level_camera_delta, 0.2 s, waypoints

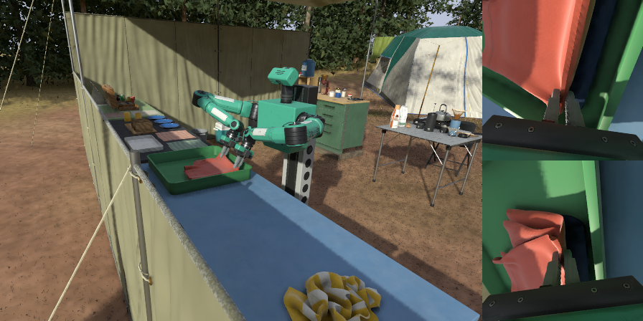R -98 608 1730, -40 88 -24, 78 47 42, 7. L -9 610 1556, -41 88 -25, 78 48 41, 11. Base. Camera 670, 1 34 94, 100 -3 0

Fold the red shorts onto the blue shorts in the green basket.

R506502498500500499499 L505500497500500499495 B500499500
